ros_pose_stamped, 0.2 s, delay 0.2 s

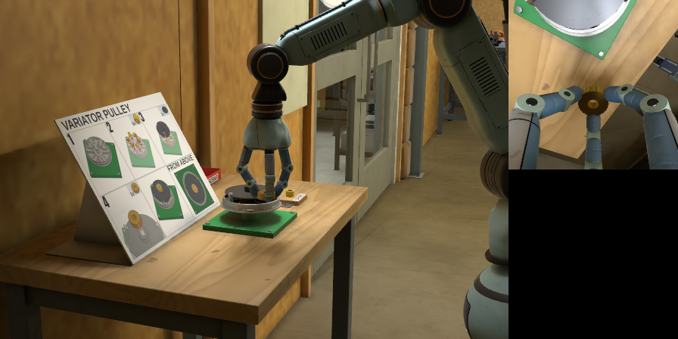R 414 218 109, 1 -1 -100, -100 0 -1, 29, tips 0 -23 147, 20 12 146, -19 12 146. Base. Camera -123 1498 486, 39 -89 -23, -92 -40 0
pose: {position: {x: 0.4135, y: 0.2179, z: 0.1090}, orientation: {x: -0.707, y: 0.707, z: -0.004, w: 0.000}}
gripper: {position: 0.0295}
thumb: {thumb_x: 0.0000, thumb_y: -0.0228, thumb_z: 0.1466}
index: {index_x: 0.0196, index_y: 0.0117, index_z: 0.1460}
middle: {middle_x: -0.0193, middle_y: 0.0116, middle_z: 0.1458}
base: {forward: 0.0000, left: 0.0000, turn_left: 0.000}

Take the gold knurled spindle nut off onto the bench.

pose: {position: {x: 0.3964, y: 0.2408, z: 0.0418}, orientation: {x: -0.707, y: 0.707, z: -0.001, w: 0.000}}
gripper: {position: 0.0149}
thumb: {thumb_x: 0.0000, thumb_y: -0.0071, thumb_z: 0.1395}
index: {index_x: 0.0028, index_y: 0.0016, index_z: 0.1375}
middle: {middle_x: -0.0023, middle_y: 0.0010, middle_z: 0.1370}
